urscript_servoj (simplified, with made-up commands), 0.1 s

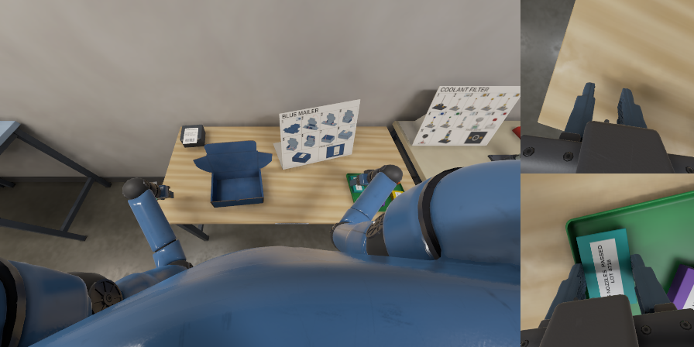R joints 54 12 87 12 -86 -42, 397 -578 32, 30 -6 -95, -21 -98 0, 56. L joints 23 2 108 6 -94 -20, 477 357 78, 29 1 -96, 2 -100 0, 30. Torso joints 717. Base. Head -10 60. Camera 96 -12 826, 49 -9 -87, -18 -98 0
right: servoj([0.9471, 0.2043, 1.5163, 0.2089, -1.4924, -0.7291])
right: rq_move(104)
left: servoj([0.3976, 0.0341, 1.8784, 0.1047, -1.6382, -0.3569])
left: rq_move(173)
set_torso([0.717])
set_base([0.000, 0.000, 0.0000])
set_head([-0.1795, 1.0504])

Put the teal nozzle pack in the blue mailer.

right: servoj([0.9440, 0.2043, 1.5920, 0.2072, -1.5652, -0.7106])
right: rq_move(131)
left: servoj([0.3996, 0.0338, 1.8780, 0.1060, -1.6377, -0.3587])
set_base([0.000, 0.000, -0.0001])
set_head([-0.1776, 1.0503])
